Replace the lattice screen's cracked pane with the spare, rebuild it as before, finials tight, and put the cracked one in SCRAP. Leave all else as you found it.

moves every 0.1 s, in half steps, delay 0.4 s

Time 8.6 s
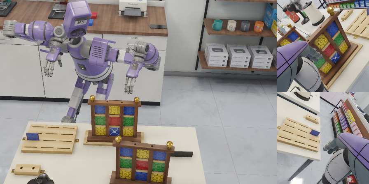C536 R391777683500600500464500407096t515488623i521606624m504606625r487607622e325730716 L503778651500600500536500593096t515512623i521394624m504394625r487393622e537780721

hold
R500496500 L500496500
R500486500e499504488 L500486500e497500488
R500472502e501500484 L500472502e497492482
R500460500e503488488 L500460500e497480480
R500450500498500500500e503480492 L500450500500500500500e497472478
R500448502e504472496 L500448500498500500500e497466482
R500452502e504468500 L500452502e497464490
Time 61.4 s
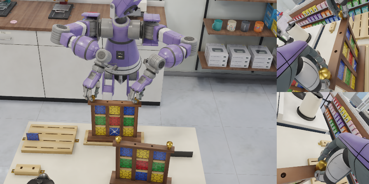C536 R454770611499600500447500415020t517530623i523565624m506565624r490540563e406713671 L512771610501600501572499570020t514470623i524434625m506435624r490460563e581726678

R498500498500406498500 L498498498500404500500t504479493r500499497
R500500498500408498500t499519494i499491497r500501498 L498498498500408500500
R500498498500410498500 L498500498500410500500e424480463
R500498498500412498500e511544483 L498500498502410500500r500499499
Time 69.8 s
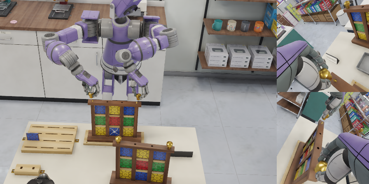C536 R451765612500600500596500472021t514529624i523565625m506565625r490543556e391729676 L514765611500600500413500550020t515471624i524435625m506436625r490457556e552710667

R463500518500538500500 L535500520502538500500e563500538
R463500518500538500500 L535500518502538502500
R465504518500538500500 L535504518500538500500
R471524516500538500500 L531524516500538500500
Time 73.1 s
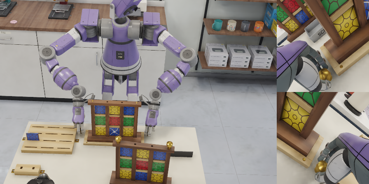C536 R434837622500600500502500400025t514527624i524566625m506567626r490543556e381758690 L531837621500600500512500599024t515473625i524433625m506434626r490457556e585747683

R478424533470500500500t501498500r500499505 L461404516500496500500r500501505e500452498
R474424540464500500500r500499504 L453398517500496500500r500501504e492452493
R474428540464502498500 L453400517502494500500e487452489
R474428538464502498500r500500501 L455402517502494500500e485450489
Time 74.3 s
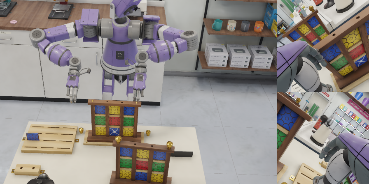C536 R425794636500587451499451413044t515518624i524576625m506577626r490540566e362744718 L510780629500600499503501600044t515483625i524424625m506424626r490460566e581717680

L434506438498500500500
L455522457
L476538475
L493544490e487518491
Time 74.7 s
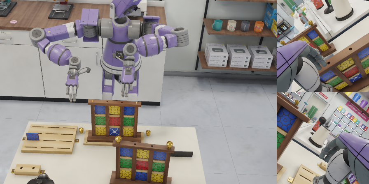C536 R424794636500587450499450413044t515518624i524576625m506577626r490540566e362744719 L494768620500600501501499600044t515483625i524424625m506424626r490460566e565710672

L500538496
L500520500
hold
L500502500
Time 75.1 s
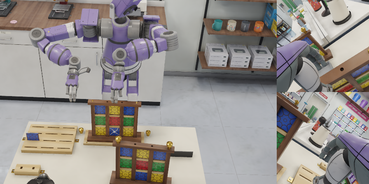C536 R424794636500587450499450413044t515518624i524576625m506577626r490540566e361744719 L483772611500600501501499600044t515483625i524424625m506424626r490460566e552714666

hold
Rt501507500i497508500m498509499r500497493
Rt502523500i497515501m498514500
Rt505534493i498513500r500498494
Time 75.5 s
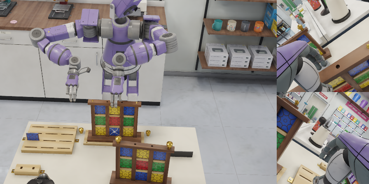C536 R424793636500587450499450413044t515518624i524576625m506577626r490540566e361744719 L483777610500600500501500600044t515483625i524424625m506424626r490460566e552716665

Rt505535489
Rt504525489
hold
hold
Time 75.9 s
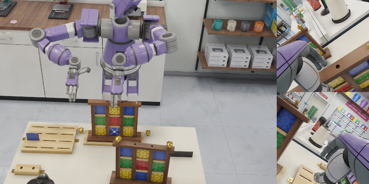C536 R424794636500587450499450413041t516531625i521587626m504587625r490538560e361744719 L483777610500600500501500600044t515483625i524424625m506424626r490460566e552716665

hold
hold
hold
L502502500t500494500i500505500m500506500
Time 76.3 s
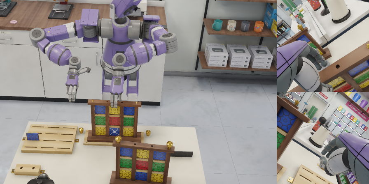C536 R424794636500587450499450413014t521561613i521591625m504590626r490538559e361744719 L483777610500600500501500600044t515483625i524424625m506424626r490460566e552716665

Lt500488500i500511500m500512500
L502502502500502500500t500488500i500512500m500513500
Lt500488500i500512500m500512500
Lt501496499i499500500m500502499
Lt501487495i499503498m500505496r500500497
L500502500t502479492i498507496m499509494
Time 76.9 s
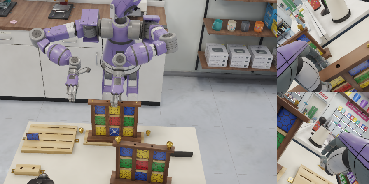C536 R424794636500587450499450413013t521562613i521591625m504590626r490538559e361744719 L483777610500600500501500600028t515475625i524431625m506432626r490460566e552716665

L500498498t502478492i499509497m499510495r500500497
L500484500i499511497m499512495r500500497
L500468500m500512496r500500497
L500460500r500500497
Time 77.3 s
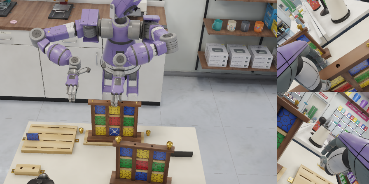C536 R424794636500587450499450413013t521562613i521591625m504590626r490538559e361744719 L483778611500600500502500600024t515472624i524433625m507434625r490459565e553716665

L500458502r500500497
L501464514
L500478530r500499497e507476510
L499492546
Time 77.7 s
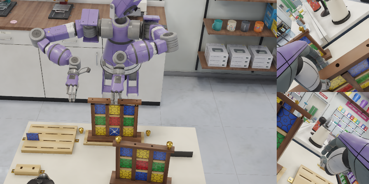C536 R424794636500587450499450413013t521562613i521591625m504590626r490538559e361744719 L483773610500600500502500600022t515471624i524434625m506434625r490459561e553715666

L498504562500498500500
L499522580r500499499
L499538586
L500568562e502522494
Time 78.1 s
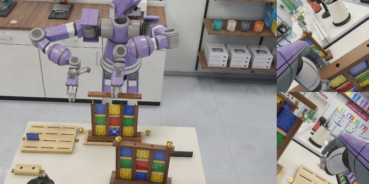C536 R424793636500587450499450413013t521562613i521591625m504590626r490538559e361744719 L483767615500600500502500600022t515471624i524434625m507434625r490459557e554711667

L498594534e491538487
L499604512e487554483
L498608502502500500500e487562483
L500610500e485566485
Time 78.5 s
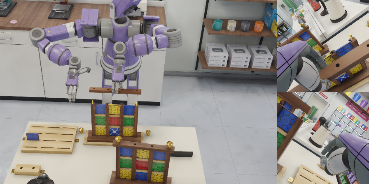C536 R424794636500587450499450413013t521562613i521591625m504590626r490538559e361744719 L483773632500600499501501600022t515472624i524434625m507434625r490458556e557710669

L500604500e485564489
L502608502e483566491
L502610500e484570495
L500610500e482572499
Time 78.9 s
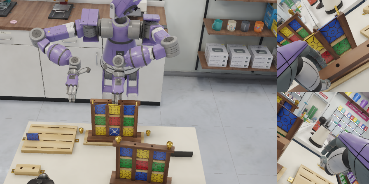C536 R424794636500587450499450413013t521562613i521591625m504590626r490538559e361744719 L483797634500600500500500600022t515472624i524434625m507434625r490458556e555722665

L500602500e480568501
L500586502e484558503
L500568500e486546505
L500540500
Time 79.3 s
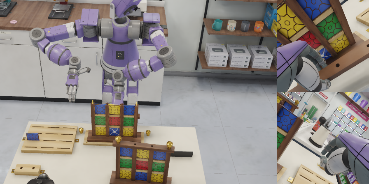C536 R424793636500587450499450413013t521562613i521591625m504590626r490538559e361744719 L483821634500600500501500600022t515472624i524434625m507434625r490458556e551736663

L500520500
L500510500
hold
hold
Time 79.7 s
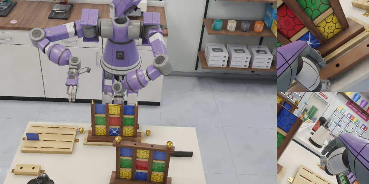C536 R424793636500587450499450413013t521562613i521591625m504590626r490538559e361744719 L483838635500600500500500600022t515472624i524434625m507434625r490458556e547749664

hold
Lt501489498i499505499m499506498
Lt500501500i500501500m500501500
Li500499500m500499500
Lt500501500i500498500m500498500
Lt500501500i500497500m500497500
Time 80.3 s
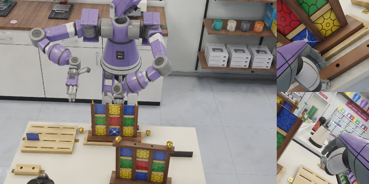C536 R424794636500587450499450413013t521562613i521591625m504590626r490538559e361744719 L483840635500600500501500600022t515472624i524434625m507434625r490458556e547751664

Lt500502500i500497500m500497500
Lt500504500i500496500m500494500r500501504
Lt500504500m500493500r500502506
Lm500493500r500502506
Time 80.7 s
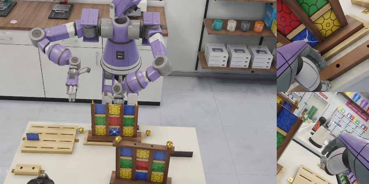C536 R424794636500587450499450413013t521562613i521591625m504590626r490538559e361744719 L483840635500600500501500600027t515474624i524432625m506433625r490458556e547751664

Lm500493500r500501506
R508498498
R524494496 Lm500496501
R548488495 L502490498r500500501
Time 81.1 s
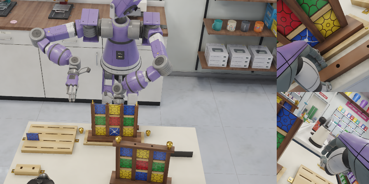C536 R424794636500587450499450413013t521562613i521591625m504590626r490538559e361744719 L483840635500600500501500600035t515478624i524428625m506429625r490459561e547751664

R572482491502500500500 L502470498m500496502
R585478489 L508448499498500500500m500500501e516462497
R594474490504500502500 L520430501494500500500m500503500e530450498
R592476492e566514406 L542430503490500501500e551452507
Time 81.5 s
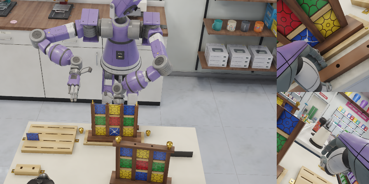C536 R428793636500587450499450413013t521562613i521591625m504590626r490538559e362745717 L483840635500600500501500600037t515479624i524428625m506426625r490460565e547751664

R592476490502500500500e574510409 L568438506484500499500e571460518
R593474488502500500500e581508417 L586442505478500499500e584464529
R592476490504500500500e586506426 L591450506478500499500e587470539
R590474492e588502434 L591448506478500499500m500501500e596484554
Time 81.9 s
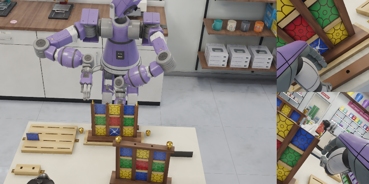C536 R447788633500588452500452412013t521562613i521591625m504590626r490538559e372750699 L486827634500600497500503600037t515479624i524428625m506425626r490460566e551744664

R588476490502500500500e591500442 L593448506478500499500e605502570
R576480491e577498457 L595448506476500500500e606512586
R554486495 L595448506476500500500e596506596
R530490498500500500500 L592448504476500500500e589508609
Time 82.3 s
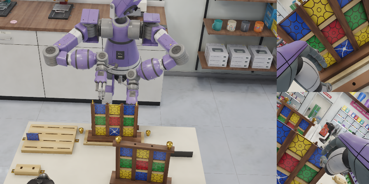C536 R467782631500589454499454411013t521562613i521591625m504590626r490538559e389752680 L505815635500598481501519598037t515479624i524428625m506426626r490460566e569736670

R510496499 L590452504476500500500
R502500500 L580458505478500499500
L556470504486500499500
L534482502492500499500
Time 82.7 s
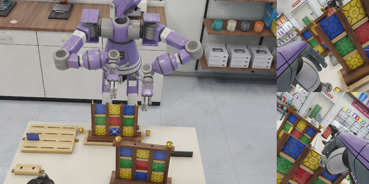C536 R482778629500589455499455411013t521562613i521591625m504590626r490538559e405751670 L526803635499593463500537593036t515479624i524428625m506427626r490460566e592736688

L512494499
hold
hold
L500500500
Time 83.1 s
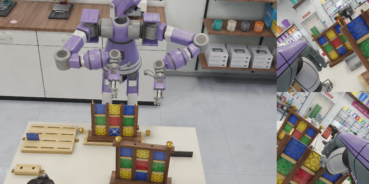C536 R483778629500589455499455411013t521562613i521591625m504590626r490538559e407751670 L541794636500587451501549587036t515479624i524428625m506427626r490460566e605737710

R501500490
R500502470
R499502454
R501504446
R501508456
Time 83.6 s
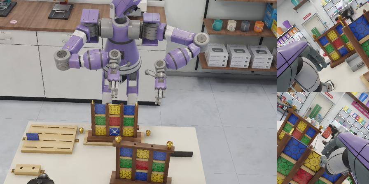C536 R482778629500589455499455411013t521562613i521591625m504590626r490538559e407751670 L542794636500587450501550587036t515479624i524428625m506427626r490460566e606737712

R500516470500500500500
R499524486e500504502
R500534494e500508502
R500532498
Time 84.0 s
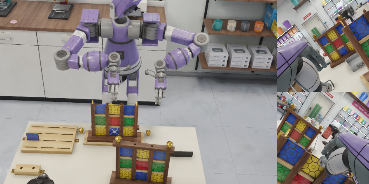C536 R482779621499589455499455411013t521562613i521591625m504590626r490538559e407751669 L542794636500587450501550587036t515479624i524428625m506427626r490460566e606737712

R500526496
R500512496
hold
R500500500
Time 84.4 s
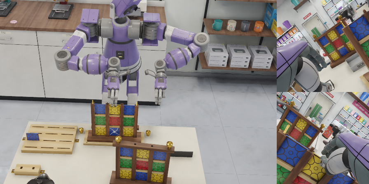C536 R482784616499589455499455411013t521562613i521591625m504590626r490538559e407752670 L542794636500587450501550587036t515479624i524428625m506427626r490460566e606737712

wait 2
Rt501503497i500492500m500493499
hold
Rt501503498i500492500m500494500
Ri500494500m500495500
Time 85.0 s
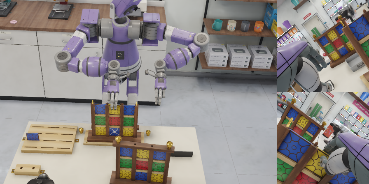C536 R482787616499589455499455411013t521562613i521591625m504590626r490538559e407754670 L542794636500587450501550587036t515479624i524428625m506427626r490460566e606737712

Ri500494500m500495500
Ri500495500m500495500
Ri500495500m500496500
Rt499501499i500495500
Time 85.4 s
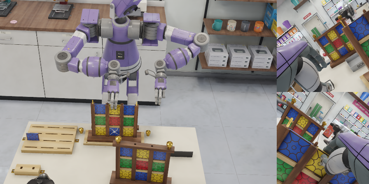C536 R482787616499589455499455411002t522565610i521582625m504583625r490538559e407754670 L542794636500587450501550587036t515479624i524428625m506427626r490460566e606737712

Rt498502499i500495500m500497500
Rt497502499i500495500m499496501
Ri500494500m499496501
Rt497503499m500496500
hold
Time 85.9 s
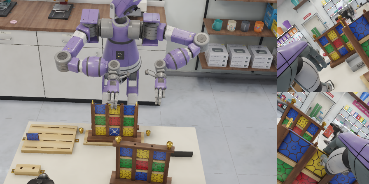C536 R482787616499589455499455411000t522565611i521577625m504578625r490538559e407754670 L542794636500587450501550587036t515479624i524428625m506427626r490460566e606737712

R500500500 L496500498
R500488498 L478500497
R500472498 L456502495502498500500
R500448498 L427502493504498502500e456500413
R500428500 L403504490506500502500e435500390
R500420500 L393504489506500500500e419506387
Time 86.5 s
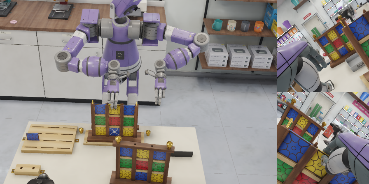C536 R482787616499589455499455411000t520565612i521577626m504576626r490538559e407754670 L541794636500587450501550587036t515479624i524428625m506427626r490460566e606737711

R496422498 L389504489506500500500e407512394
R480438495 L391504489506500500500e402512408
R459460491 L393504491506500500500e399512424
R433476486 L393502491504500500500e398512436
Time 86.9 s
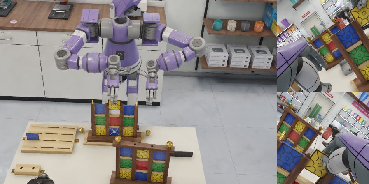C536 R482776615499589455499455411000t520565612i521576626m504576626r490538559e407749669 L527794634500588452500548588036t515479624i524428625m506427626r490460566e596737694

R411486484 L397504490504502500500e403514450
R403492480 L419504493504502500500e426512467
R399492480 L444500496e447508479
R401506482 L474500498502500502500
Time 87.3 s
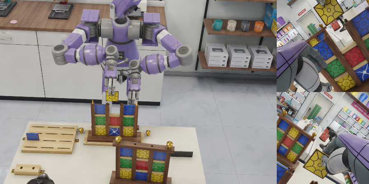C536 R478763614499589455499455411000t520565612i521576626m504576626r490538559e404742669 L502795632500590457500543590036t515479624i524428625m506427626r490460566e575740673

R403520484500500502500
R407540486500500504500e444506560 L502500500500500500500
R413554489500500504500e453506557
R417564491500500506500
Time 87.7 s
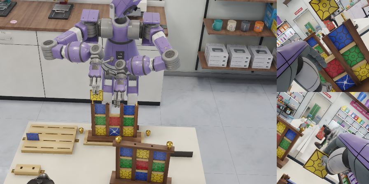C536 R457761610499589455499455411000t520565612i521576626m504576626r490538559e387740680 L484796631500591459501541591036t515479624i524428625m506427626r490460566e557742665

R423564493500500506500
R423568493502500504500 L500502500
R421568493502500504500
R419568493500500506500
